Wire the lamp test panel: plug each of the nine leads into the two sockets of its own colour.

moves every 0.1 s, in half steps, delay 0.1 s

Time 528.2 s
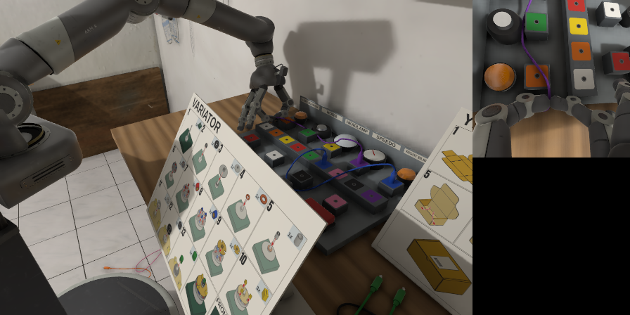C534 R524626484514586452411490455000t500486658i530607670m500507660r470606670e435531469

R500490500i500497501r500497502
R500496500i500501499r500501499
Ri500504497r500504498
Ri500504498r500504497
R500498500i500503498
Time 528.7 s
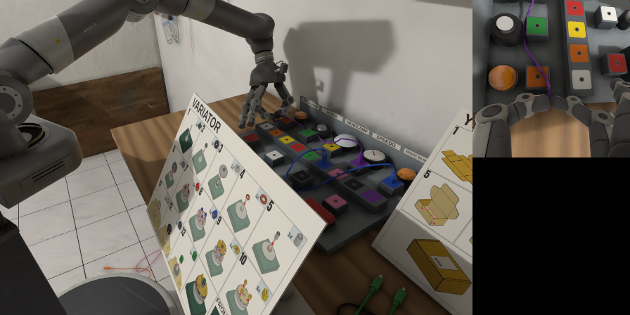C534 R524624484514586452411490455000t500486658i530604671m500507661r470605672e434530469

R500490500501500504500i500502499
R500480500502498506500
R500472500502498508500r500501499
R500466500503498510500
R501464502504498511500
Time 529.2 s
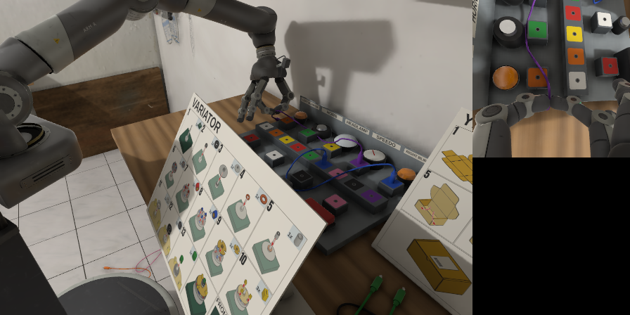C534 R524619484511588453412486454000t500486658i530607670m500507661r470606670e435529468

R498462499504498513500
R493462492504496513500
R490464480504496513500
R484478467504498513500m500495497
R481490460504498513500r500500501
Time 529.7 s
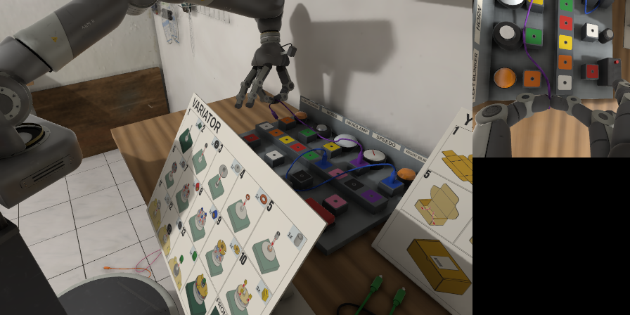C534 R521609480500590457417477450000t500486658i530607670m500507661r470607669e437523462

R480498456504496513500r500499501e505464469
R481500458504496513500e505468469
R483500459504498513500i500498501r500497501
R483500464504498513500t500504498i500495503m500493496r500496502
R483500465504498511500t500503498i500496502m500495497r500497502
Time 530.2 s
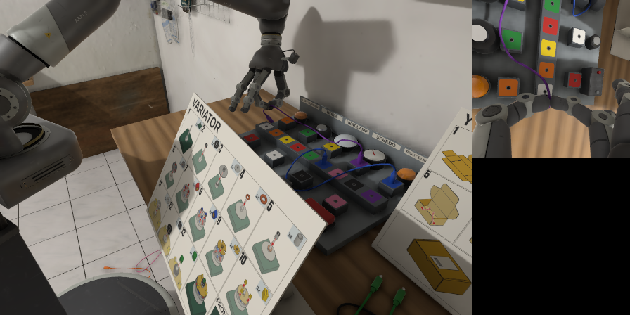C534 R516609469490591461422469446000t500486658i530605671m500507661r470604671e438515455

R486500469503498510500i500499500r500501500
R488500474503498510500i500502499
R490502480500498508500i500504498r500503498
R495500489
R497500497501500502500r500502499
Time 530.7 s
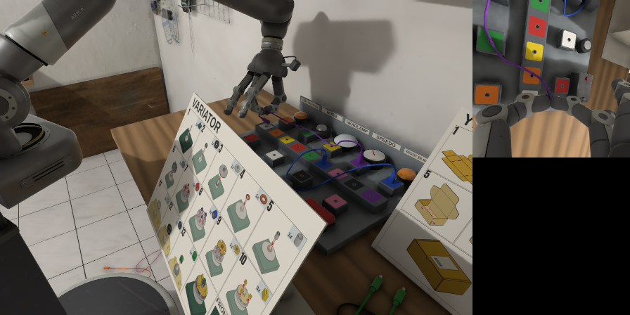C534 R513609462485591462425464444000t500486658i530606670m500507661r470605671e438512452

hold
hold
hold
R500504500
R500510500502500501500
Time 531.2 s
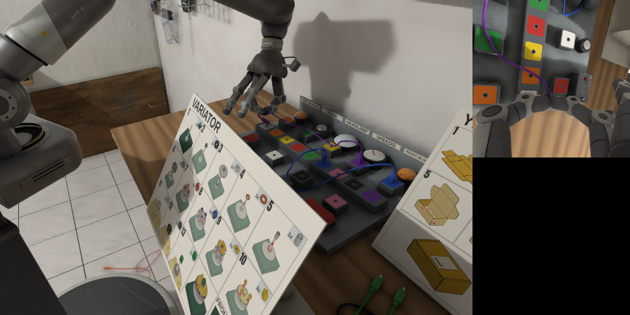C534 R513609462484591462425464444000t500486658i530607670m500507661r470607670e439512451

R499516498t500503499
R499518498502500501500
R499520498503500503500
R499520498505500503500
R499520498
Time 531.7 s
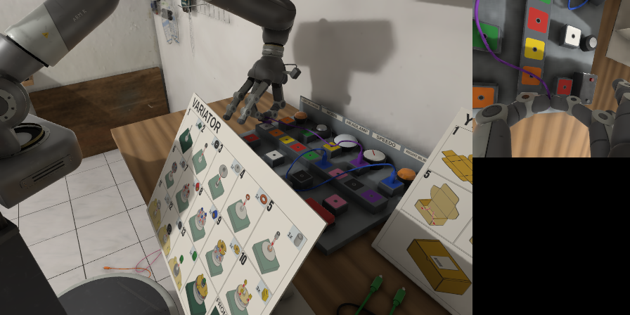C534 R513614462482592465426464443000t500486658i530607670m500507661r470607670e440514451

R498518499502502501500
R498516499
R499512498502500501500
R500506500
R500502500
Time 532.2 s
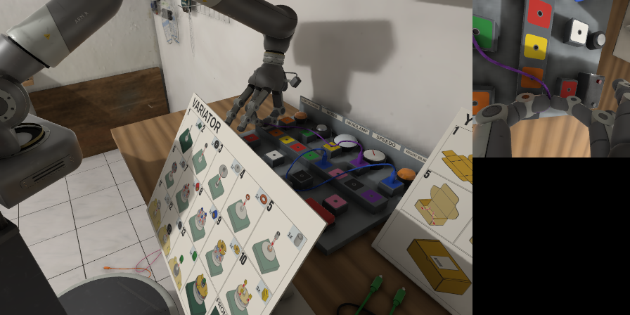C534 R512618462481592467426464443000t500486658i530607670m500507661r470607670e442515450

hold
hold
R499500496
R498500494
R497498490
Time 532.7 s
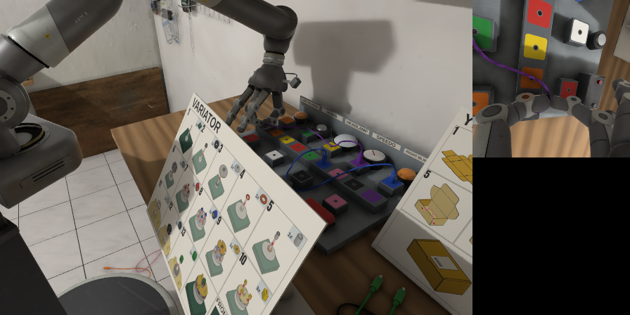C534 R512618461481592467426464443000t500486658i530607670m500507661r470607670e442515450

R496498489
R497500490
R497500490
R497500490
R498500492
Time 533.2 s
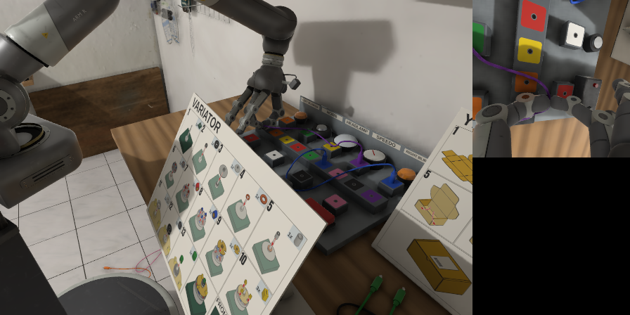C534 R511618458481592467426464443000t500486658i530607670m500507661r470607670e441513449

hold
hold
hold
hold
R500502500
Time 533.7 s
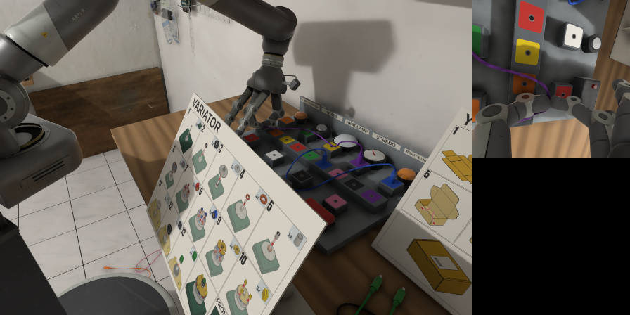C534 R511618458481592467426464443000t500486658i530607670m500507661r470607670e441513449

R500506500
R500508500
R500506500
hold
hold
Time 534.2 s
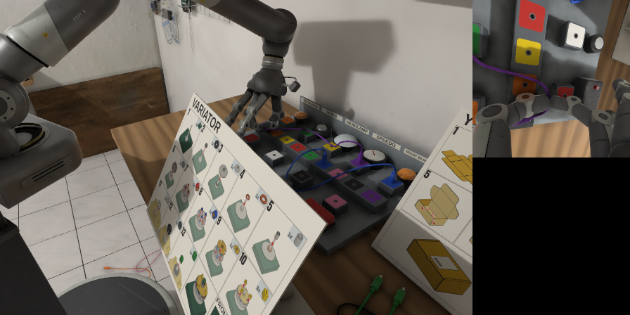C534 R511620458481592467426464443000t500486658i530607670m500507661r470607670e441513449

R500500500i500501499m500496497
Rt500500499i500505497m500499498r500505497
Rt500496500i500513491m500506499r500512491
Rt500493500i500517488m500510499r500515489
Rm500510499r500513489
Rt500495500
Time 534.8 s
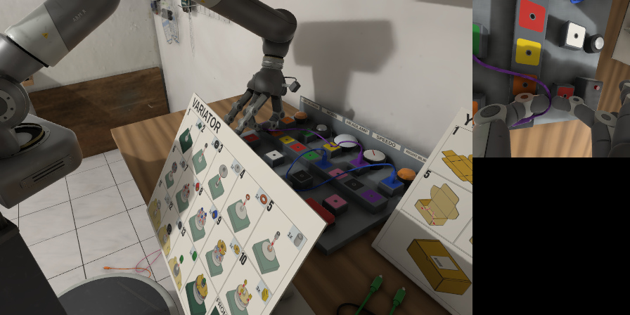C534 R511620458481592467426464443008t500482658i530620661m500514660r470619662e441513449

hold
Ri500501499
Rr500501500
hold
hold
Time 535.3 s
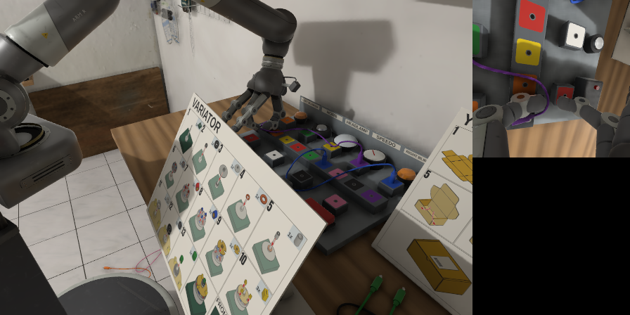C534 R511620458481592467426464443016t500479657i530624657m500519660r470625656e441513449

R500498500
R500494500
R500488500
R500484500
R500482500
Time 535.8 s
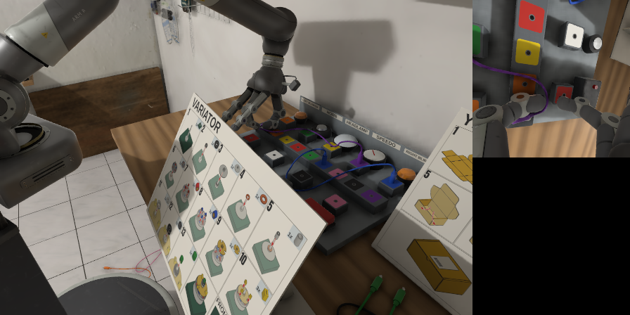C534 R511618458481592467426464443017t500479658i530625657m500519660r470625657e441512449

R500482500t500501500
R500488500
hold
hold
R499480502500490500500t500497500m500503500
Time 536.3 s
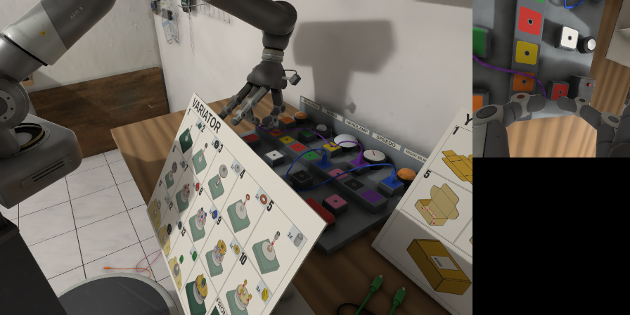C534 R511615458481592467426464443016t500479658i530625657m500519660r470625657e440511449

R497464505498478499500
R494472508487464498500
R491488511477450494500e463482528
R489496512479444487500
R488496510488442483500
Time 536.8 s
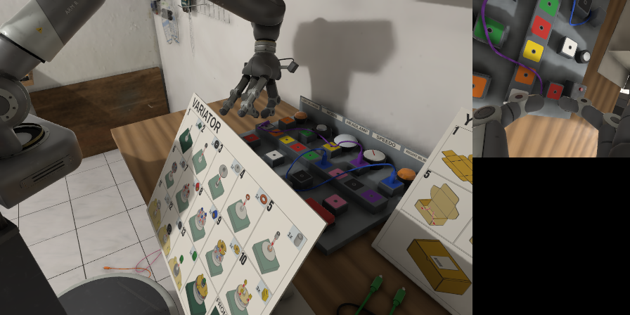C534 R511609460497589454447459426022t500477658i530625657m500522660r470625657e431504453

R490496507500438487500
R492498509511434496500
R496500507518430505500
R497498505521428506500
R499498502519432500500
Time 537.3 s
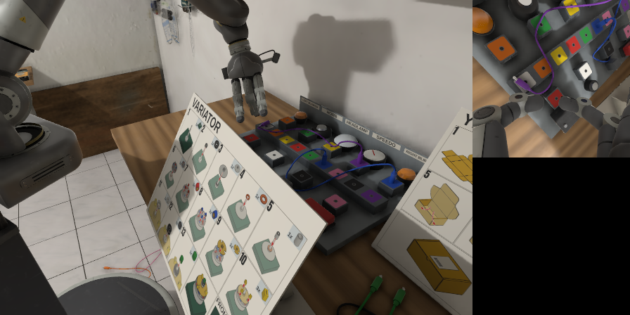C534 R509609462526590466493466406022t500477658i530625657m500522660r470625657e421491445

R498498501519438492500
R498500501517448486500
R499500498515456481500
R498502501516464478500
R496502501516470478500
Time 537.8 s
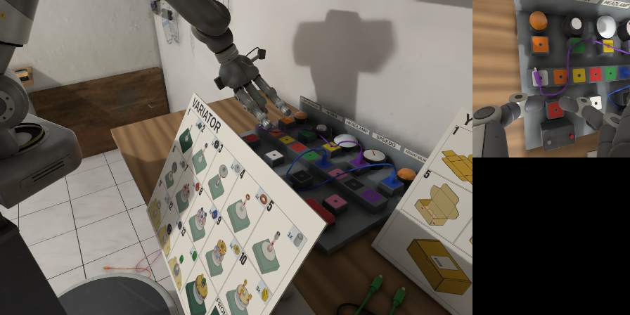C534 R510609463546589502546478414022t500477658i530625657m500522660r470625657e413479428

R498502499514474479500
R498502501514478479500
R497504503514480479500
R497502503513480479500e482512550
R500500500512482478500
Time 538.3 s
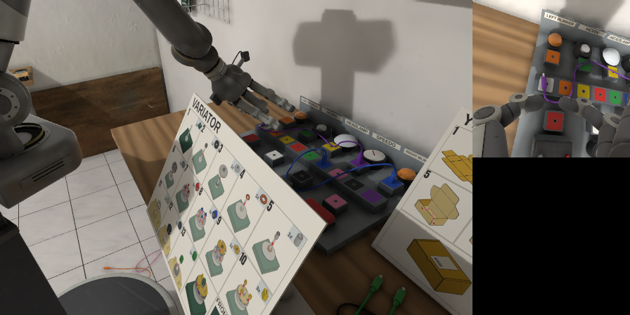C534 R509610464559577526561479424022t500477658i530625657m500522660r470625657e408479435

R499502502513482475500
R501502502513484473500
R501504502511484474500
R499512504509488476500
R497518505509492481500
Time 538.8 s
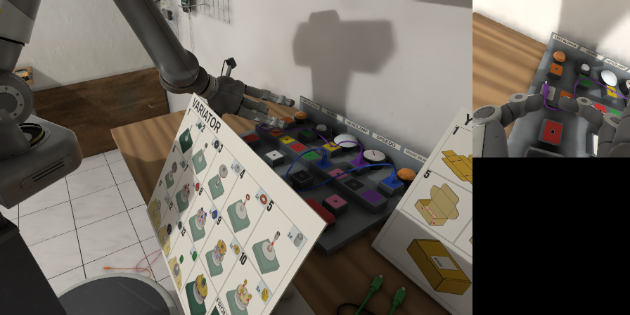C534 R509610465568560542567473431022t500477658i530625657m500522660r470625657e411484442

R499512504505494488500
hold
hold
R515514514501504502500
R529528527
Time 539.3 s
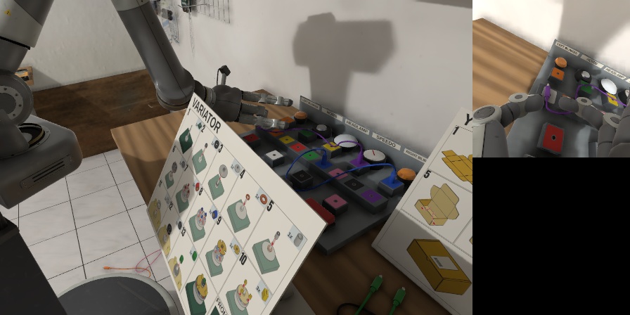C534 R509612466571552547567469433022t500477658i530625657m500522660r470625657e416490447

R529534525500502500500
R521530514
R512522507e515526521
R507516504
hold
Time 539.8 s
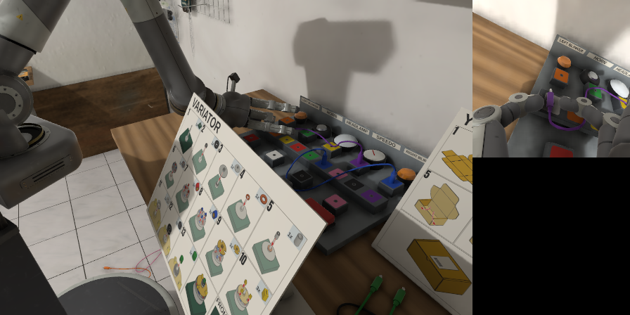C534 R515620471572552547566469432021t500477657i530625657m500522660r470625657e421497453

R502506499500502500500
Rt500498501
Rt500498502
Rt500503502m500496500
Rm500495500
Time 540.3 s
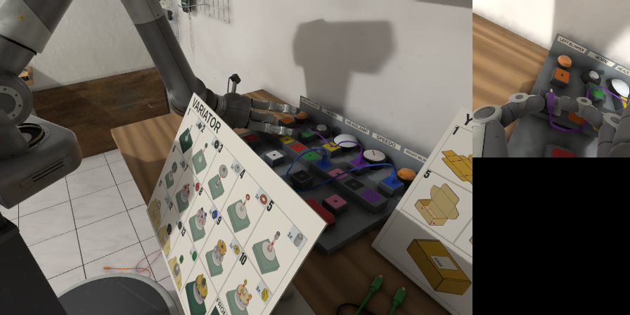C534 R515620471572552546566470431020t500478657i530625657m500521660r470625657e421497453

Rt500504501
Rt500503501m500495500
Rm500495500
Rt500503500m500495500
Rt500503500m500495500
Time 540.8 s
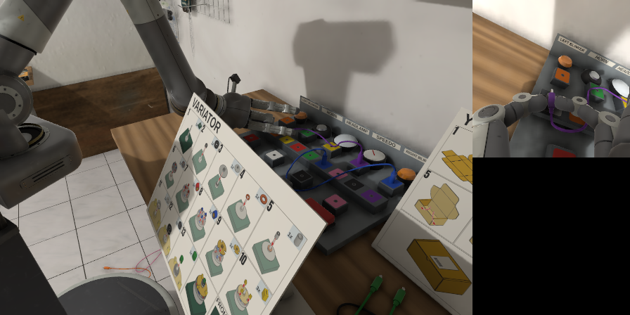C534 R515620472572552546566470431008t500482658i530625657m500514660r470625657e421497453

Rt500504500m500495500
Rm500495500
Rt500501499m500497498
Rt500506496i500496504m500488492r500497503
Rt500511493i500493506m500480486r500493506
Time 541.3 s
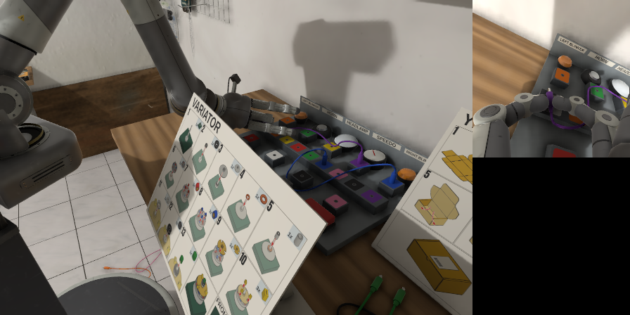C534 R515620471572552546566470431004t500484657i530624657m500512660r470624657e421497453

Rt500513492i500493506m500477484r500491507
R499498498t500514492i500492506m500476484r500492506
R499494498i500492506r500492506
R500486500t500513492i500492506m500478486r500492505
R500480500t500510494i500492505m500484490r500492505
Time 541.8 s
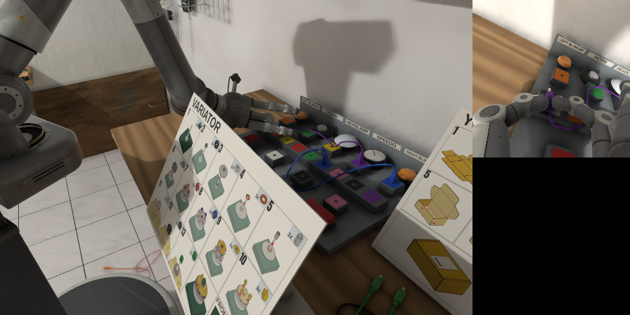C534 R515619471572552546566469431004t500484658i530613667m500511661r470612667e420496452

R500478500t500507496i500492505m500488493r500492505
R500478500i500492505r500492505
R500484500i500492505r500492505
Rr500493504
hold
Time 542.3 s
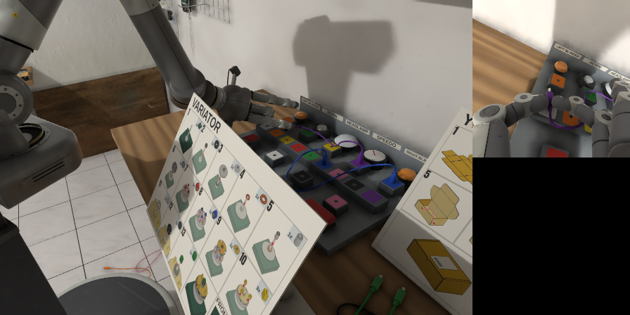C534 R515614471572552546566469431004t500484658i530601674m500511661r470600674e418492450

hold
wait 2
Re507496488
Re515490473
Re517488466
Re516490464
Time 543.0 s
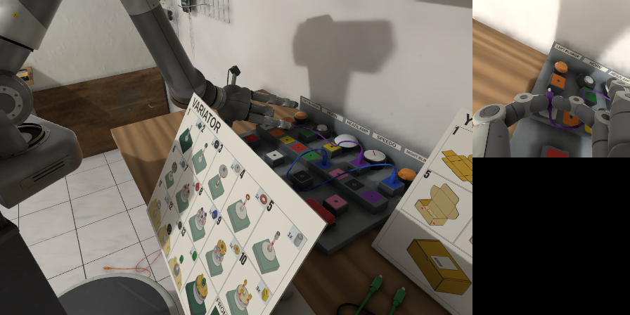C534 R515614471572552546566469431004t500484658i530600675m500511661r470598675e419491447

Re516492464
Re516492464
Re515494466
Re515494466
Re515494466
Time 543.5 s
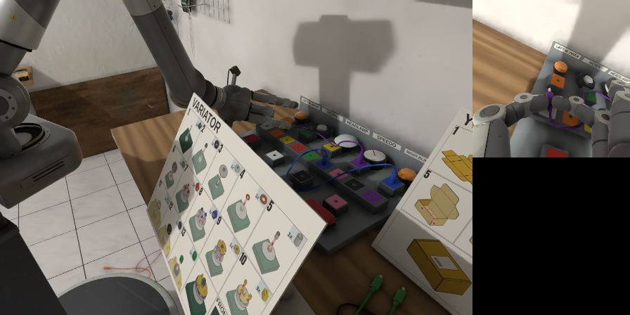C534 R515614471572552546566469431004t500484658i530600675m500511661r470598675e424489436

Re515496466
R500500500499500504500e509494468
R504496499493500512500e489486476
R508490500487502521500
R508486500486504521500i500501499m500487492r500499500
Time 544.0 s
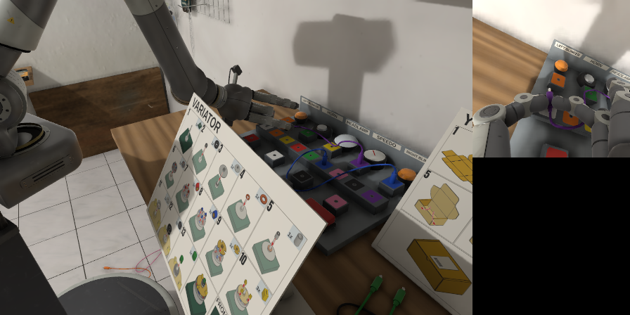C534 R516614471570556545567471432004t500484658i530599675m500511661r470598675e425487430

R508488498486504521500t500509495m500485491
R508490498487502519500t500511494i500500499m500483489r500499500
R508490498490502516500t500512493i500498500m500481488r500498501
R506492498490502516500t500511494i500496501m500482489r500497501
R506492498490502514500t500510494i500494502m500485490r500497501
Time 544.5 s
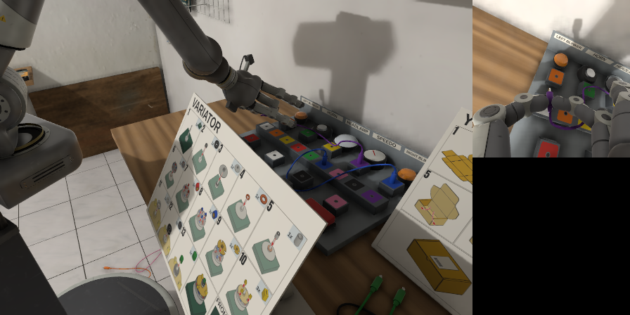C534 R518611470560572535570475433004t500484658i530599674m500511661r470597676e421483425

R506492498491500511500t500508495i500495502m500488492r500497501
R506494498491500511500t500507496i500497501m500489493r500499500
R507492496489500512500i500500501
R505492496489500512500r500501500
R505492496488498510500i500501500
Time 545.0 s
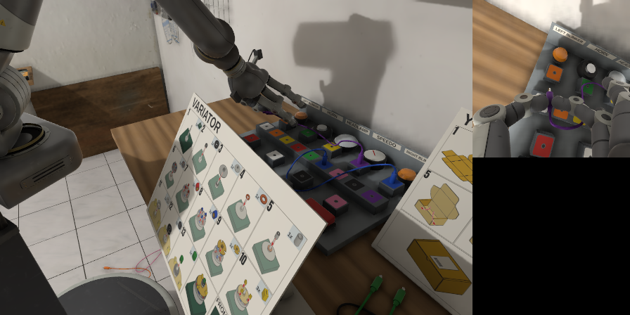C534 R519609469550583526572476435004t500484658i530594676m500511661r470593677e424482416

R507492496488496508500
R508492493485494507500
R511488488481488506500
R517482480468476504500
R522478470456462501500
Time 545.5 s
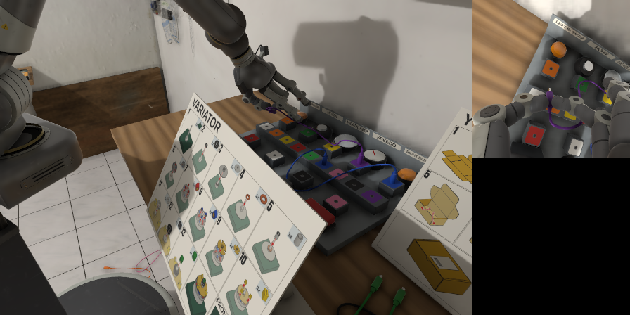C534 R522607467543589515579471446004t500484658i530594676m500511661r470594677e427484414

R526476463448452495500t500508495m500488492
R530476455447448491500t500509494m500485491
R532478448450452492500t500511493m500483489
R538478440452458494500t500512492m500481487
R540480440456462495500t500514491m500479486e508504500
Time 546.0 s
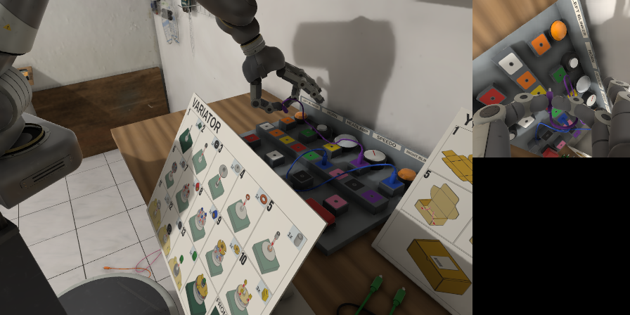C534 R529601455546589495589454497004t500484658i530594676m500511661r470594677e427485416

R538482440460466498500t500515490m500477484
R538482438460468498500
R536484441461470497500t500516490m500476484
R532486448468476497500
R526490461476482497500
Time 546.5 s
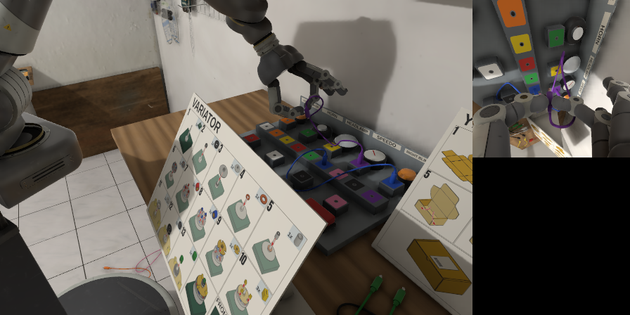C534 R540596438553582478580460544004t500484658i530594676m500511661r470594677e429486416

R513496481
R503500495498498499500t500514491m500478486
Rt500513492i500499500m500480487r500499500
Rt500509494i500497501m500486491r500497501
Rt500508495i500498501m500488492r500498500
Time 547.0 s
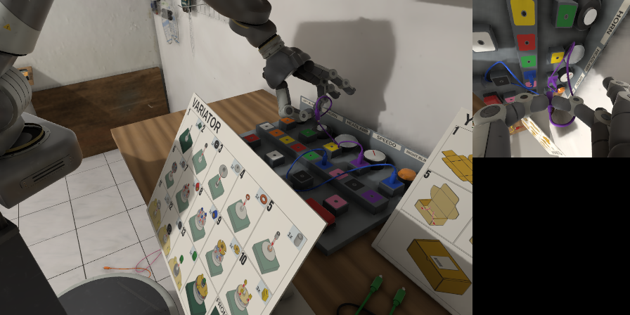C534 R544594433557578474575464555004t500484658i530594677m500511661r470594677e430486416

Ri500500501r500500499
R501498496498500501500i500501500m500487492r500502499
R509496483492498500500t500509495i500501499m500486492
R520494464487496500500i500501499m500486491
R528496449488498502500
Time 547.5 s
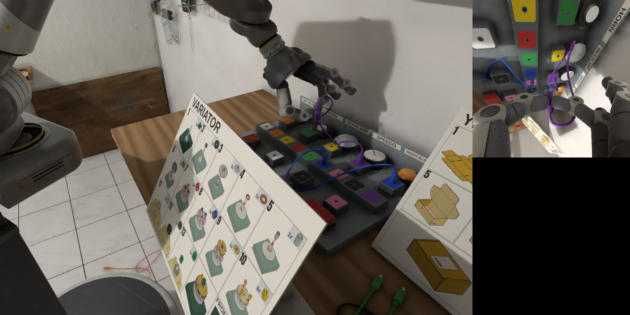C534 R545594430557577471575466557004t500484658i530593677m500511661r470594676e431487416

R533496438490502503500
R535496437492504502500
R534498435492504502500
R534498435492506502500e525518480
R534498435492506502500
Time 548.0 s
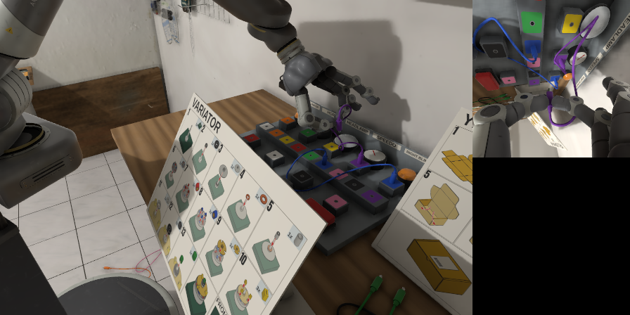C534 R554593415554576464576473558004t500484659i530594676m500511661r470594676e435490414

R534502435492504502500
R533506436492500507500
R531512436491492513500
R529524437491484519500t500510494m500484490
R522542449492482521500t500512493m500481488
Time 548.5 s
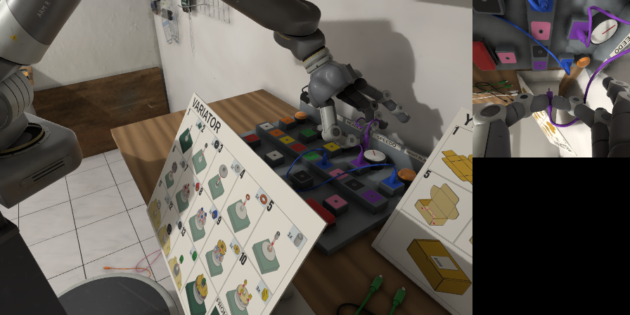C534 R564595395548577458578485561004t500484659i530594676m500511661r470594676e445499405

R514556464495484518500t500514492m500479486
R509562481497488511500t500515491m500476484
R504560493499494504500t500517489m500474481
R500548500501496502500t500516490m500475483
R498536501t500513492i500497501m500479487r500497502e509516489
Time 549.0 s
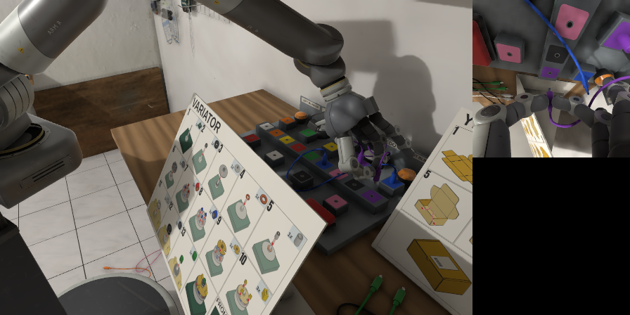C534 R567611388543581460571497570003t500484659i530594676m500511661r470594676e452507402

R499516498t500510495m500484491r500496502e505508490
R500504500502500499500t500510494i500498501r500498501e501502498
Ri500501500r500501499
R498500501
hold
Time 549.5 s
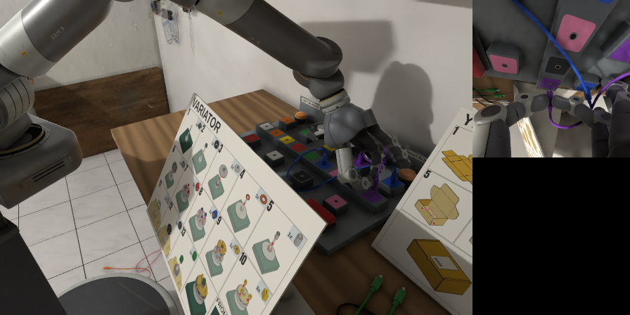C534 R567614388543582461571496571003t500484659i530592677m500511662r470592678e453509401

hold
hold
R500502500502500499500i500501499r500501500
R501504498504500499500
R499508498
R500510500
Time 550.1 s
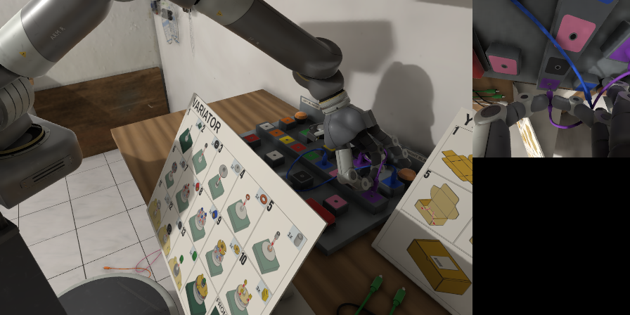C534 R567615388543582462571495571003t500484659i530594676m500511662r470594676e453508400

hold
R500502500
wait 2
R500500500
R499502498
R499504498
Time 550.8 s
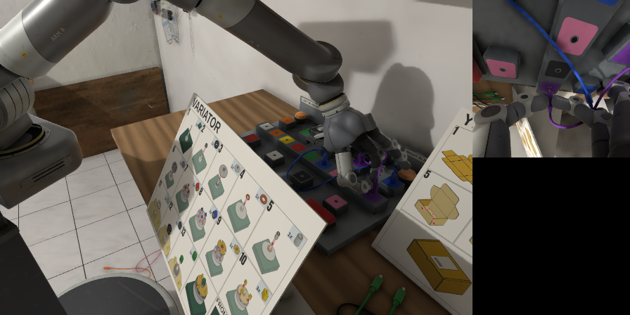C534 R567616388543582463571495571003t500484659i530594676m500511662r470594676e453509400

R500506500
hold
Rt500511493m500483489
Rt500513492m500480487
Rt500514491m500478485
Rt500517489m500474482
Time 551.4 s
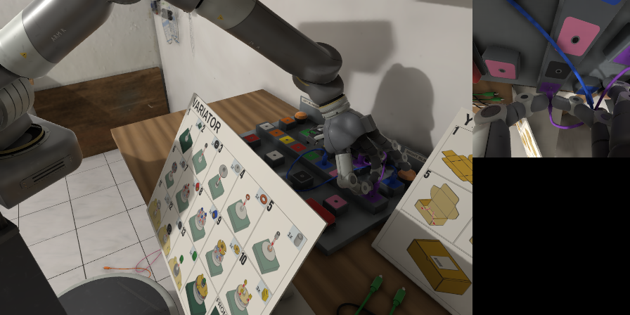C534 R567617387543582463571495571003t500484659i530594676m500511662r470594676e454509400

R498500501t500518488m500472479
R500498500t500519487m500471478
R502498499t500518488m500472480
R503498497t500515491i500497502m500477485r500497501
Rt500512493i500495502m500482489r500495502
Rt500510495i500497501m500486492r500497501
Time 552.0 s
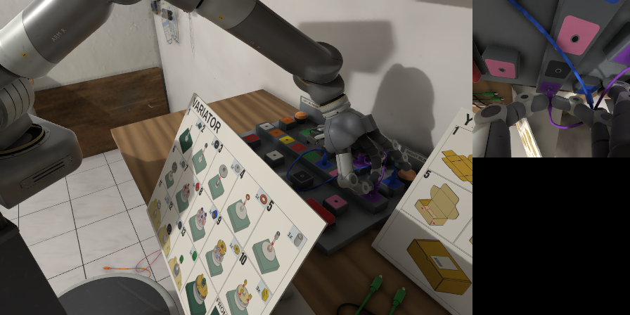C534 R568616387543582463571495570000t500488657i530593677m500505658r470593677e454510400

Rt500509495i500501500m500487492r500501500
Rt500511494i500503499m500484490r500503499
Rt500513492i500503499m500481487
Rt500515491m500479485
Rt500516489m500476482r500501499
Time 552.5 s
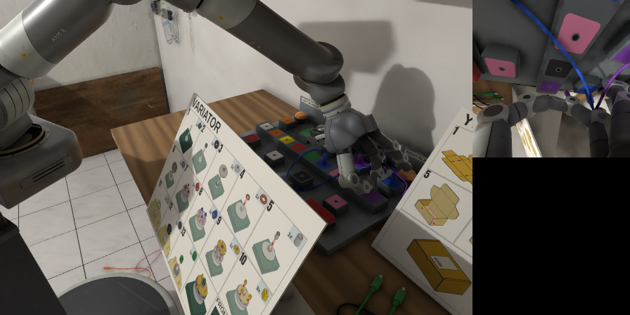C534 R568616387543582463571495570000t500488657i530594677m500505658r470593677e454510400

Rm500476483
hold
R500498500t500512492i500505498m500481487r500506498
R500494500t500501497i500516491m500497495r500515492
R500488500t500490501i500522487m500512501r500525485
R500482500t500488502i500521487m500516502r500521486
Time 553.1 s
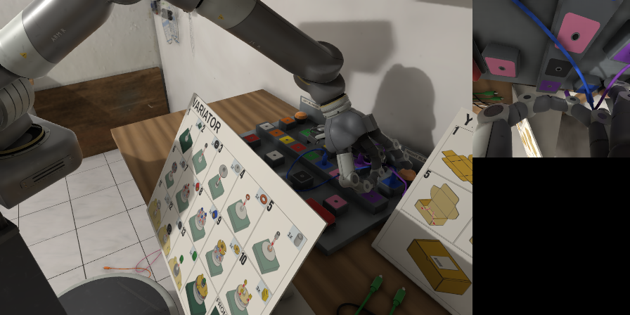C534 R568616387543582463571495571000t500488657i530599674m500505658r470599674e454509400

R500478500i500518487r500516489
R498472501t500493501r500509492
R498468501
R500468500
R500478500
